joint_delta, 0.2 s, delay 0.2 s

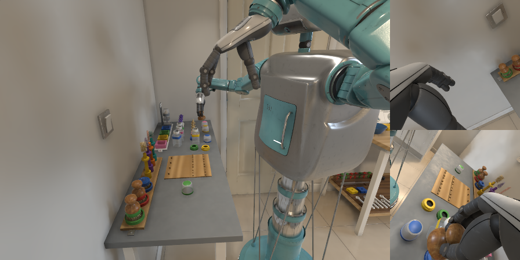R joints -20 63 42 74 99 -99 -89, 273 -590 175, 1 0 -100, 47 88 0, 19, tips 15 28 124, 24 61 125, 6 63 125. L joints 107 53 -56 121 86 -110 63, 396 231 492, 0 0 -100, -100 0 0, 96, tips 15 12 123, 21 -106 124, 4 -106 125. Torso joints 412. Base. Camera 566 651 570, -18 -91 -37, -98 21 -5

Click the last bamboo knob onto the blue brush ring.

R533516453662517584712485t501512497i499495498m500495498 B500500500
